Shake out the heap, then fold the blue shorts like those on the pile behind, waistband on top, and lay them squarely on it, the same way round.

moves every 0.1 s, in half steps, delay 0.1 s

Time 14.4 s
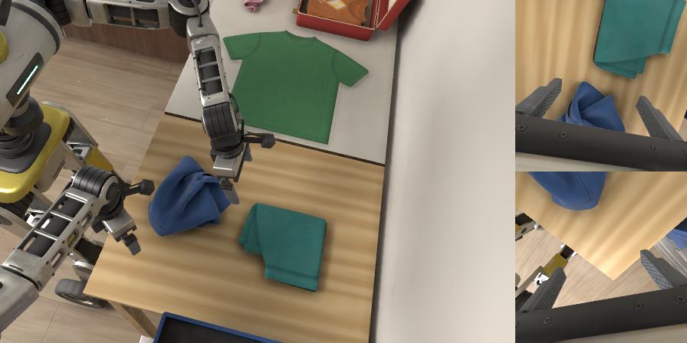C560 R443726333500600500566500425110e414657268 L510721365523597494476500403110e478663437

hold
hold
B498500500
B489500500
B474500500
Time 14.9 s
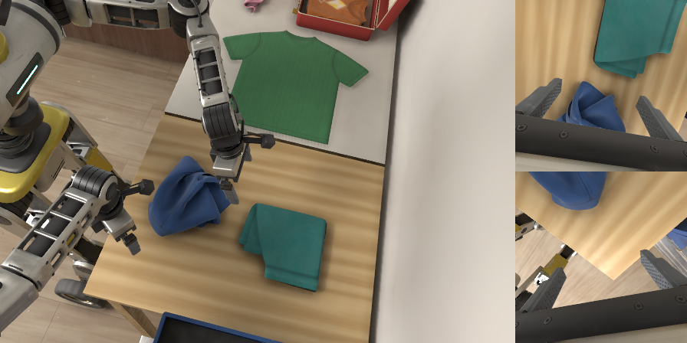C560 R442726333500600500566500424110e412657269 L509721365523597494476500403110e476663438

B459500500
B451500500
B451500500
B460500501
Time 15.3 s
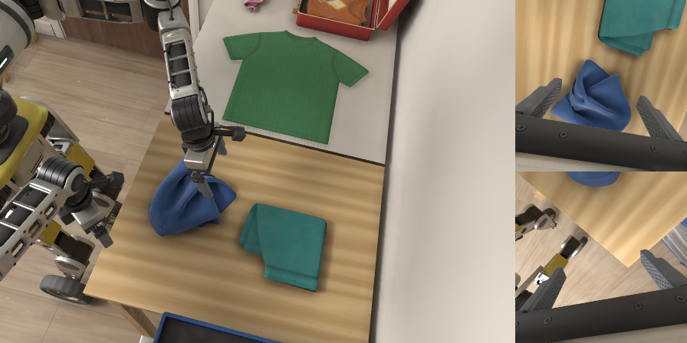C560 R423726338500600500566500424110e393657273 L489721370523597494476500403110e458663442

B475500501
B491500500
hold
hold
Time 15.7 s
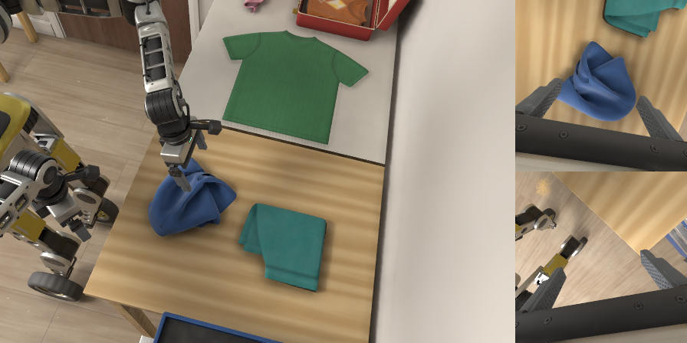C560 R416726339500600500566500425110e387657275 L483721371524597494476500403110e451663444

hold
hold
hold
hold
R504490492508510497500 L487506499505512494493
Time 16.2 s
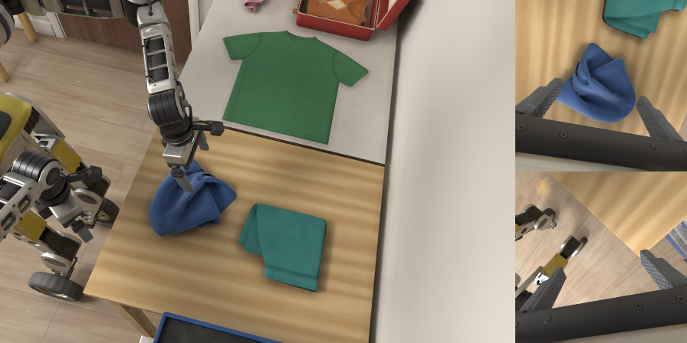C560 R417726339500600500566500425110e387657275 L484721371523597494476500403110e451663444

R507480483515518494500 L473512497508522487486
R508476477519522491500 L468514496511526485500
R509478479520522493500 L470514497511526485493
R510478480520522493500 L470514497511528485500
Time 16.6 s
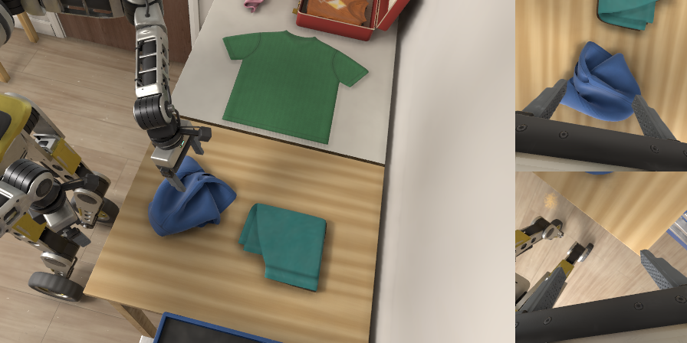C560 R418722336505599510555506417110e375657269 L478723371531595496461509408089e451663444

R512478479519522491500 L470514497511528485492
R511476477519522491500 L469514495511526485500
R511476477518524494500 L469512495511526485493
R511476477518524494500 L469512495511526485500
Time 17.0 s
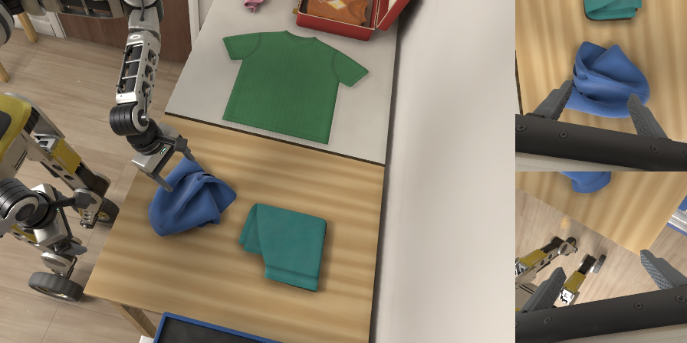C560 R420717331514596523541516410110e362658266 L472726370542591496445522419074e451662443

R509476479519522491500 L470514497511526485493e499492486
R509476479519522491500 L469514495509526486500
R511476477520522493500 L469512495509528486493
R514476478520522493500 L469512495512528486500
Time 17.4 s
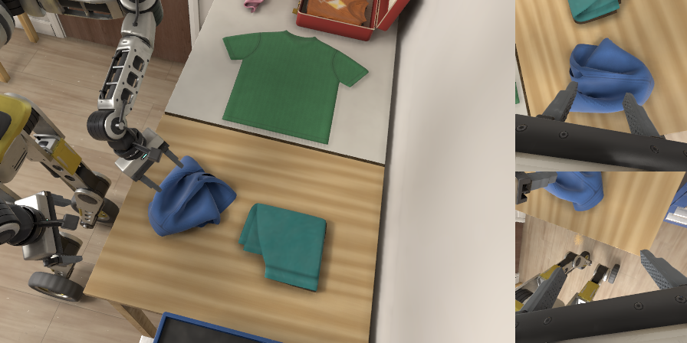C560 R423711326524591533526527407110e350659265 L465729369551586493434534434060e451661440

R512476479518522494500 L469514495512526486497
R510476483522518499500 L473520493514520485500
R512476486528512504500 L475526493517516485497
R513474488530510508500 L478530494517516485500
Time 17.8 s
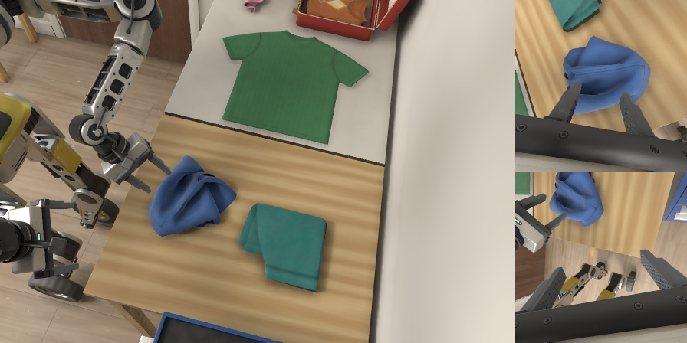C560 R425706322531585543513541410110e343660265 L459733368559580492428548450054e450663433

R513474488530510508500 L478530494517516485500
R512474489529512506500 L478530494517516485500
R512474489529512506500 L477528492517514485495
R513472488530510508500 L477528492517514485500
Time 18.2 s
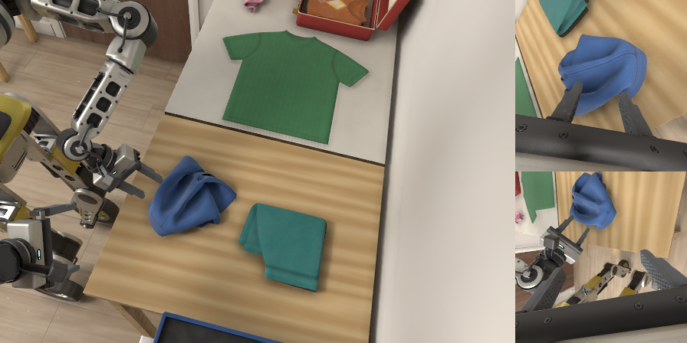C560 R428700319531574559504561421110e342660266 L454739366567574494429562466049e448666424

R513472488530510508500 L477528492517516485497e482512454
R515474489530510508500 L478528494517516485500
R513474488529512506500 L477528492517516485497e480530465
R513474488529512506500 L477530492518514487500e481548477
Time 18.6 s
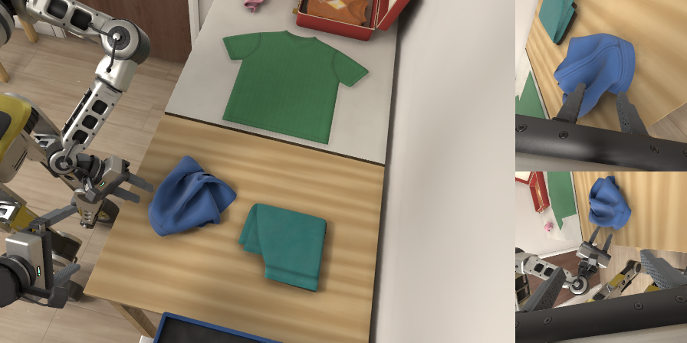C560 R431694317532561572494578437110e342660266 L449745365574567495434573483043e443671415

R513472488530510508500 L477530492518514487497e479548478
R513472488530510508500 L477528492517516485500e478546479
R512474486527510507500 L479524491515516487500e478548486
R509484491516506505500 L486516495509508491500
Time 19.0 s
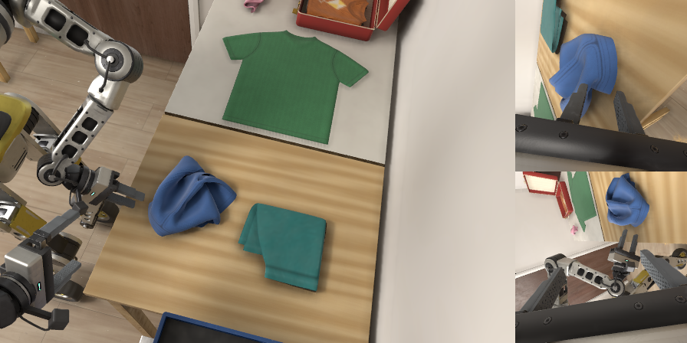C560 R434688314536546581485589457110e342660265 L444752363580559494441580500040e439681411

R503494498506502501500
L500500500500500500500
hold
L501500502501500502500
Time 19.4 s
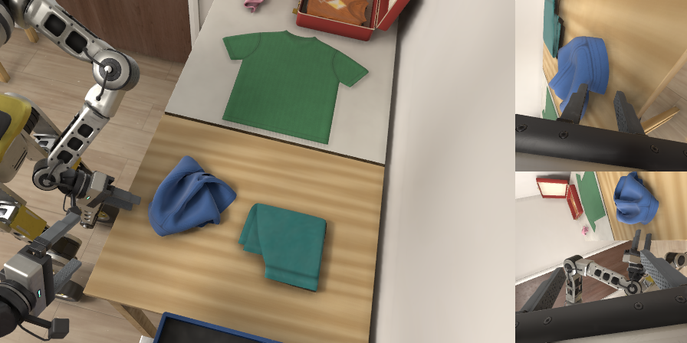C560 R435687313537542583483591462110e342660265 L443753362582557494443582504040e438682411

L506498501501498512500
L510496497500498524503
L513494498500496530500
L513492498500496530500
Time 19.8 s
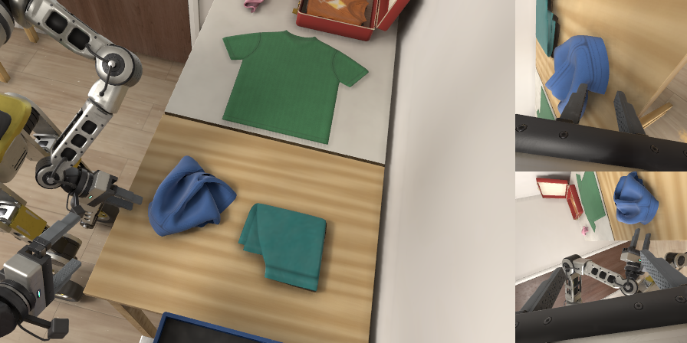C560 R435687313537542583483591462110e342660265 L444752362574567496433575503043e442679416

L512492496501496529500
L512492496501496529500
L510492497500496530500
L512490499500498530503e514482527
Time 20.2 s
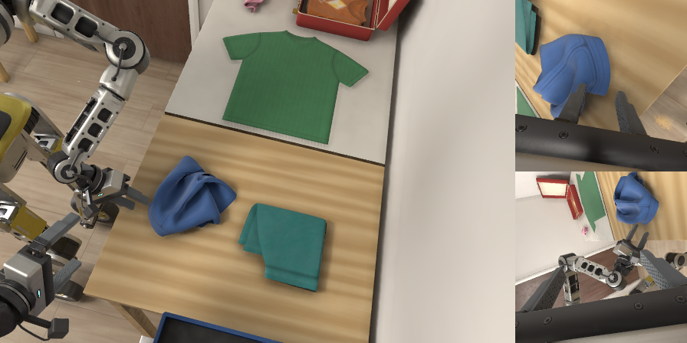C560 R435687313537542583483591462110e342660265 L447751362558582498418558501043e445677422

L512490496501498529500
L512490496501496529500
L510490497500496530500
L510490497500496530500
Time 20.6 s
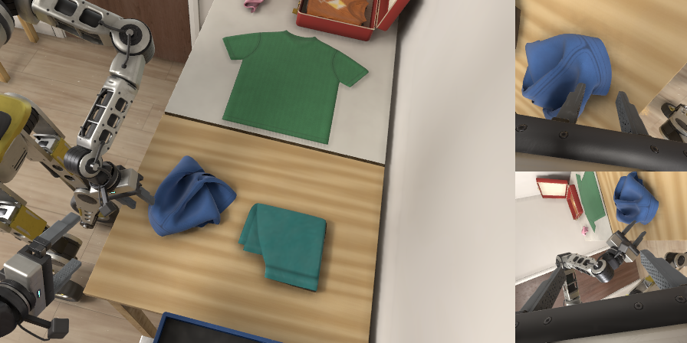C560 R435687313537542583483591462110e342661265 L449748361538592500408538499046e447674427

L510490497500496530500
L509492496500496530503
L512506499500496527500
L513522501499496523500
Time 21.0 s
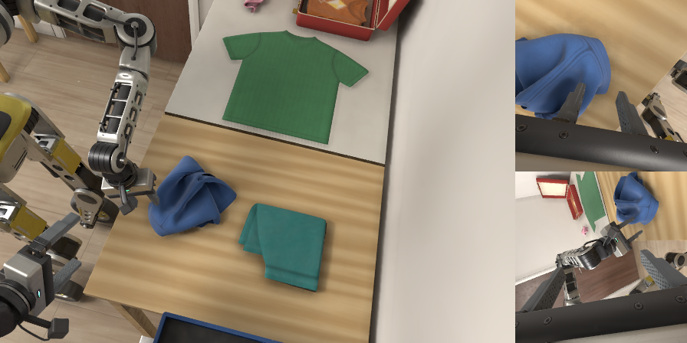C560 R435687313537542583483591462110e342661265 L452747360516599500401516496049e448675430

L513530501499496523500
L512530499498496521500
L507530500499498513500
L503530500
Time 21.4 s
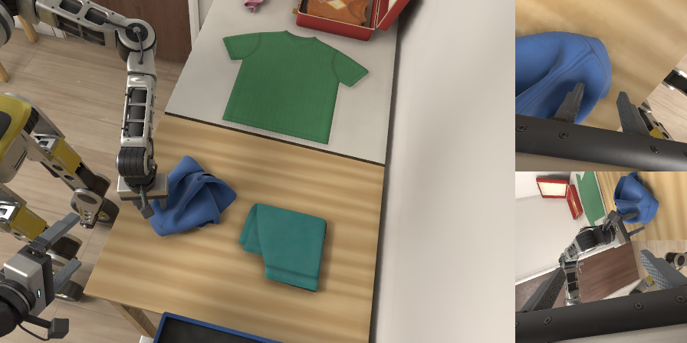C560 R435687313537542583483591462110e342661265 L454753360500600500400500493049e447681430

L500530500
L500530500
L500530500
L500528500e495508494
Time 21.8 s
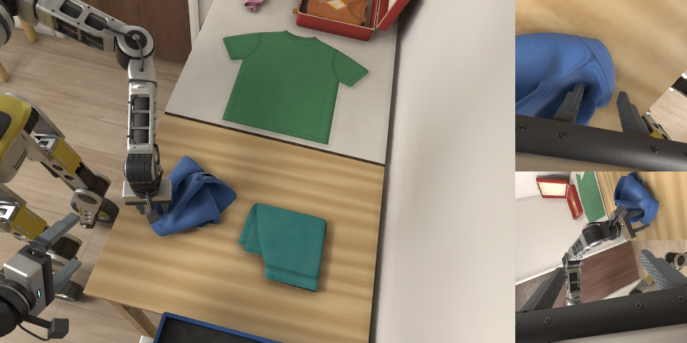C560 R435687313537542583483591462110e342661265 L454759360500600500400500493049e445684429

L500518500
hold
hold
hold
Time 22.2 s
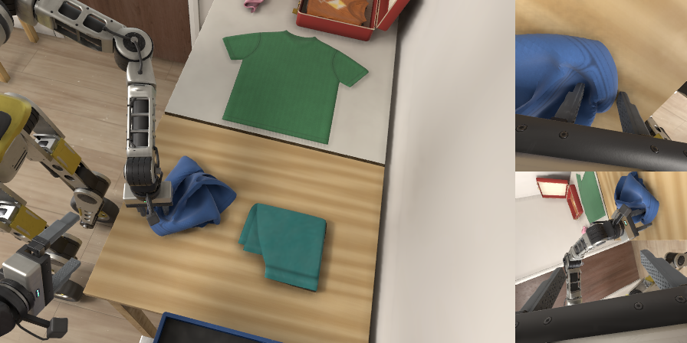C560 R434687313537542583483591461110e342660265 L454761360501600500400501493049e445684428

L498510501500500503491
L498508501500500503485
L496506501
L493506500500500503497
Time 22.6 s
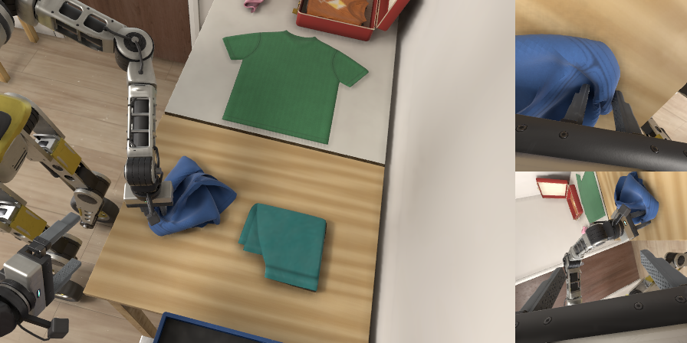C560 R435687313537542583483591462110e342661265 L455761360501600500400501493034e445683428

hold
hold
L496508501501500504493
hold
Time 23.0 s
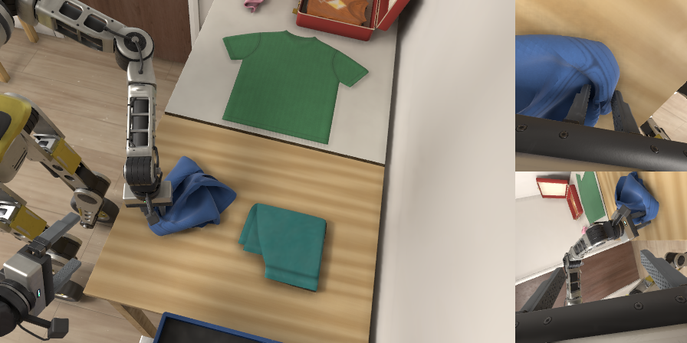C560 R434687313537542583483591462110e342661265 L454761360501600500400501493025e445684428

L494508502501500502493
hold
L496508501500500503493
hold
